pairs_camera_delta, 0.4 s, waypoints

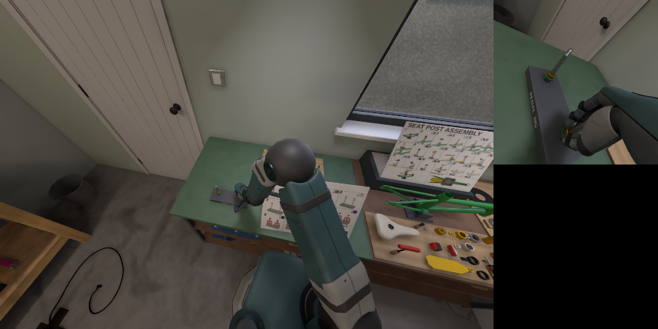R -33 172 879, -2 59 81, -45 -73 52, 9, tips 15 33 124, 24 56 125, 6 59 125. Base. Head 25 52. Camera 858, 0 -62 -79

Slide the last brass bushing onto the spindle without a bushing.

position x=+0 y=+0 z=+0 rotation rx=-0.1 ry=-0.1 rz=+0.0 grip=+13 thumb thumb_x=+0 thumb_y=-8 thumb_z=+0 index index_x=+0 index_y=+10 index_z=+0 middle middle_x=+0 middle_y=+8 middle_z=+0 | base forward=+0 left=+0 turn_left=+0.0
